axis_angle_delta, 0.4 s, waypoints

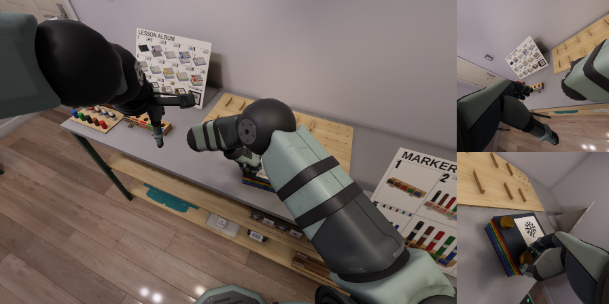R 507 -168 872, -2 0 -100, -24 -97 0, 19, tips 13 24 104, 20 56 106, 6 54 105, -9 36 47. L 476 62 1152, 0 0 -100, -100 0 0, 81, tips 13 10 103, 18 -89 104, 3 -89 105, -11 -90 102. Base. Camera 130 -16 1458, 62 -13 -77, -21 -98 0

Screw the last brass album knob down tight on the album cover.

right position: 0.0 -0.1 0.0; rotation: -0.01 0.01 1.00 10.0; gripper: 2.0; thumb: 0.0 -0.1 0.0; index: 0.0 0.1 0.0; middle: 0.0 0.1 0.0; ring: 0.0 0.0 0.0
left position: 0.0 0.0 0.0
base: 0.0 0.0 0.0
